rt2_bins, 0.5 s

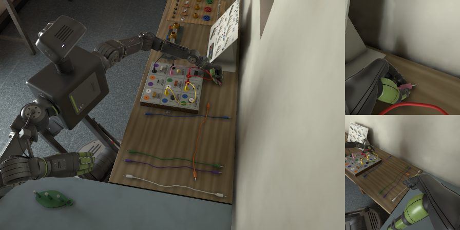R 322 -278 378, -31 38 -87, 77 64 1, 96, tips 15 -12 123, 21 106 124, 4 106 125, -13 107 122, -28 104 102. L 485 659 14, 61 -32 -73, -48 -88 -1, 2, tips 17 -34 125, 16 -57 126, 6 -44 70, -10 -40 62, -21 -39 56. Base. Camera 825 -480 1247, -29 51 -81, 85 53 2

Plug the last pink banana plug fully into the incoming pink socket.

0 128 128 128 128 128 128 0 128 128 128 128 128 128 128 128 128 128 128 128 128 128 128 128 128 140 128 128 128 255 128 133 129 127 123 130 128 128 126 128 128 127 127 128 126 128 128 128
